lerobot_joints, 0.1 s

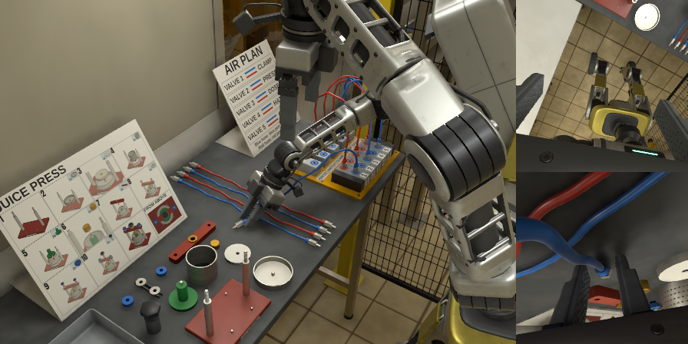R joints 77 36 -104 79 -97 32 -1, 577 -124 22, 40 41 -82, -71 70 0, 27. L joints 162 22 -128 67 149 -115 35, 361 182 564, 0 0 -100, 0 -100 0, 110. Torso joints 466. Base. Camera 183 828 952, 28 -75 -60, -93 -36 0
{"right_j1.pos": 76.9, "right_j2.pos": 36.5, "right_j3.pos": -103.8, "right_j4.pos": 79.1, "right_j5.pos": -96.5, "right_j6.pos": 31.8, "right_j7.pos": -0.5, "right_grip.pos": 24, "left_j1.pos": 162.2, "left_j2.pos": 22.0, "left_j3.pos": -128.4, "left_j4.pos": 67.0, "left_j5.pos": 149.3, "left_j6.pos": -115.2, "left_j7.pos": 35.3, "left_grip.pos": 100, "t1.pos": 465.6, "forward.pos": 0.0, "left.pos": 0.0, "turn_left.pos": 0.0}

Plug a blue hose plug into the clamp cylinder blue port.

{"right_j1.pos": 76.9, "right_j2.pos": 36.5, "right_j3.pos": -103.8, "right_j4.pos": 79.1, "right_j5.pos": -96.6, "right_j6.pos": 31.7, "right_j7.pos": -0.5, "right_grip.pos": 0, "left_j1.pos": 162.2, "left_j2.pos": 22.0, "left_j3.pos": -128.4, "left_j4.pos": 67.0, "left_j5.pos": 149.3, "left_j6.pos": -115.2, "left_j7.pos": 35.3, "left_grip.pos": 100, "t1.pos": 465.6, "forward.pos": 0.0, "left.pos": 0.1, "turn_left.pos": 0.0}
